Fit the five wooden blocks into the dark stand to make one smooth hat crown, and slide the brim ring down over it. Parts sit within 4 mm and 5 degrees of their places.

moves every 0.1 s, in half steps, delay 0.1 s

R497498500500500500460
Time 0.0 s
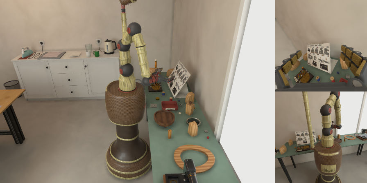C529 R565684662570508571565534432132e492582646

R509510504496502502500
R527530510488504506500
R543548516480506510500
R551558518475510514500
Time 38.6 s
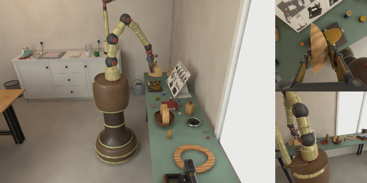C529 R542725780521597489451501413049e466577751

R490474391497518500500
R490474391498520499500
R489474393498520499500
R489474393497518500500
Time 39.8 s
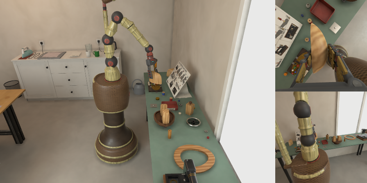C529 R537712713515597482421501439049e452570729

R491478390497518500500
R493478391497518500500
R490478391497518500500
R492478392498520499500
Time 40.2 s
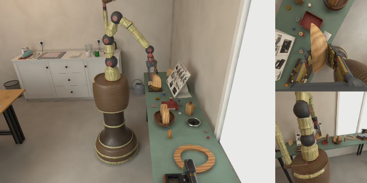C529 R535708690512597480413500450049e452570724

R490480391498520499500
R493480391497518500500
R493484391497518500500
R493484391497520500500
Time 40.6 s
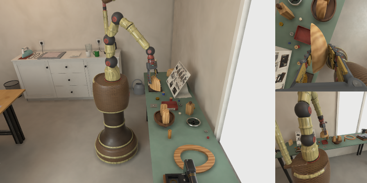C529 R534705666509597479407500463049e454571718

R491486390497520500500
R491488390497518500500
R493494391497518500500
R492500392497518500500
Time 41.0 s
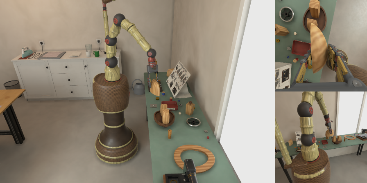C529 R532703642505597478403500477049e459573708

R491510394497518498500
R493522398497518498500
R494542416497516500500
R496558438497512500500
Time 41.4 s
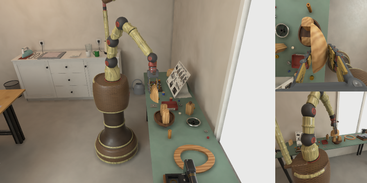C529 R530706619502597477400500490049e465579695

R498562466
R499556487
R498550499
R499540502
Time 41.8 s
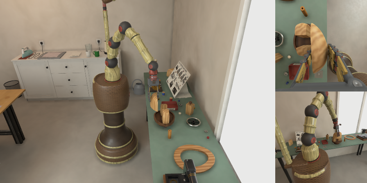C529 R530720610501597477400500496049e472586686

R499520502
R499504502
hold
hold
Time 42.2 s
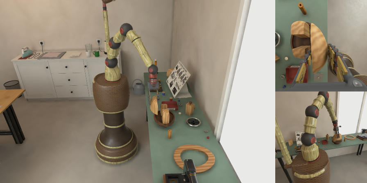C529 R530726610501597476400500495049e474589683

hold
hold
R499494504
hold
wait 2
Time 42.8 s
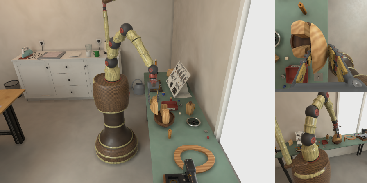C529 R530726610501597476400500495049e474589684

R514494488498502499500
R530496472498504499500
R540502465
R538512468498502499500
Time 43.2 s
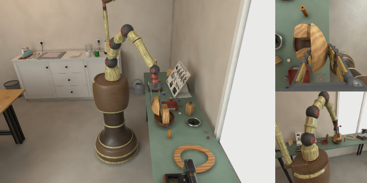C529 R534726606501597476400500497049e476591682

R523522482498502499500
R510532497
R502534504
R502530504
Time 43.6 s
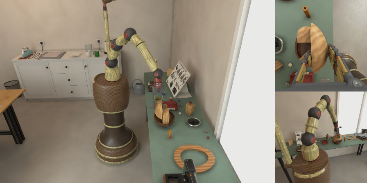C529 R539733602500597476400500498049e481597677

R503526502
R502524504
R500518503
R499512502
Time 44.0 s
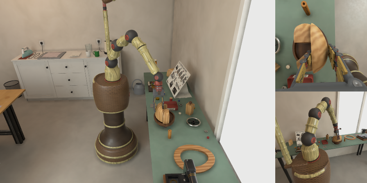C529 R540740602500597476400500498049e484601675

R496510502
R495508504
R496506502
R497506500
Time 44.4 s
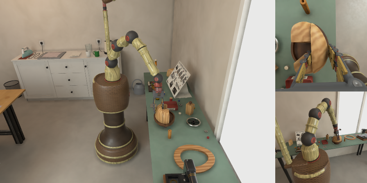C529 R540744603501597476400501498049e485603673

R497502500
hold
hold
R496498502500500500517
hold
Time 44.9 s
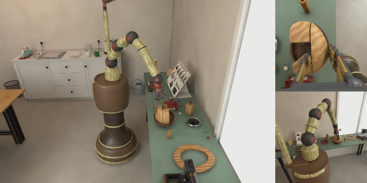C529 R540744602501597476400500498049e486603673

hold
hold
hold
hold
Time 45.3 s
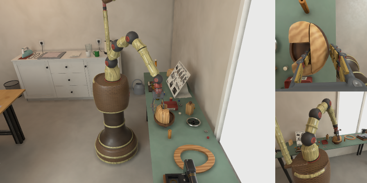C529 R540745602501597476400500498067e486603673

R500482503
R499454502
R499432502
R496424505
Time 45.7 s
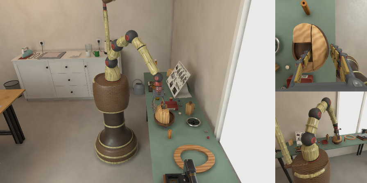C529 R540739602501597476400500498067e484601674

R499424514500498500522
R506426532500496500500
R516436556500490500500
R523454584497484500500
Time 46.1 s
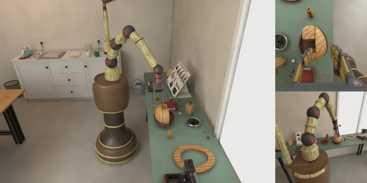C529 R542722609502597475400501494067e478590684

R524472602497480500500
R526480606500480500500
R528482604500480500500
R528484604500480500500
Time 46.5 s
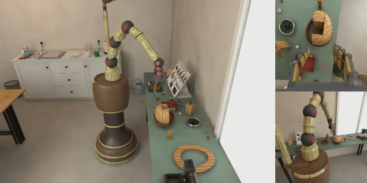C529 R547717628505596474402500481087e477585694

R526484606500480500500
R526484606500478500500
R526486606500478500500
R528488607501480498500
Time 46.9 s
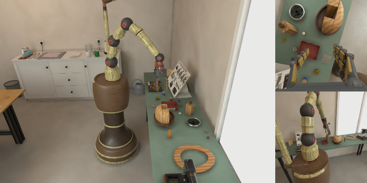C529 R553714651509596474406500466089e475581705

R528488607501480498500e503486540
R528488607501480498500
R529488606500478497500
R528492604498478499500
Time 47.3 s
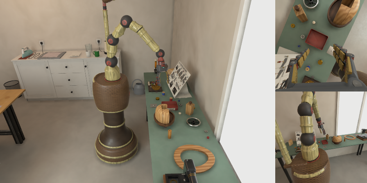C529 R561712677515596475413500450089e473577717

R528490604501480498500
R529488606501480498500
R529488606501478498500
R529490606501478498500
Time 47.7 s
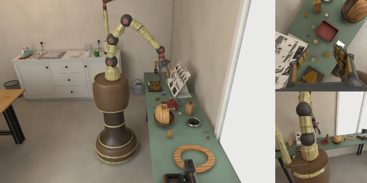C529 R566710698518595476421500439089e473576724

R528490604501480498500
R529490603501480498500
R529492603501478498500
R530492604501478498500
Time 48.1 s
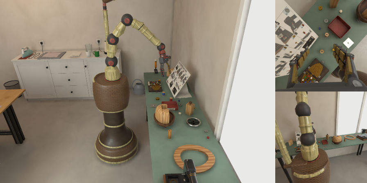C529 R573709721523595478431500427089e474577731

R530492604501480498500
R529492603501480498500
R528492604501478498500
R529492606501478498500
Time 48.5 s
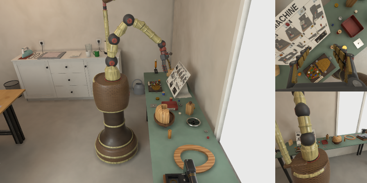C529 R579708744526595481443499418089e477578739

R529494603501480498500
R529492603502480497500
R529492603502478497500
R529494603501478498500
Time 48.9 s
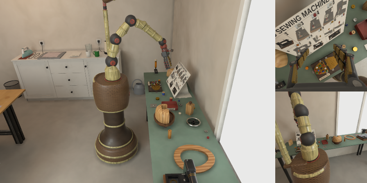C529 R585706768530594485457500410089e481581748

R529496603501478498500
R528498604502480497500
R528498604502480497500
R529498603501478498500
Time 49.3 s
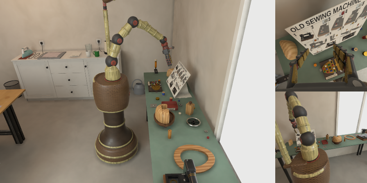C529 R592707791533594490471500404089e486586757

R529500603502478497500
R529502603502480497500
R529508603502480497500
R529512603502478497500
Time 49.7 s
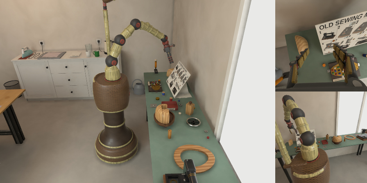C529 R599708817535593496488500401089e494595770

R526520600502478497500
R526530596502480497500
R523544584502484497500
R519560566501486498500
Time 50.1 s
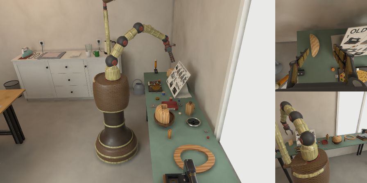C529 R604714837537593500502500400089e498604779

R511568543501490498500
R506566519
R500556503502498497500
R498548496
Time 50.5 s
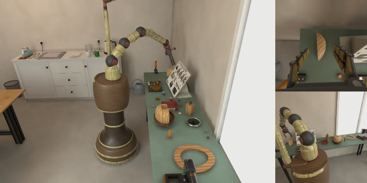C529 R607729846537593502507500400089e504616786

R498532496
hold
hold
R497496498
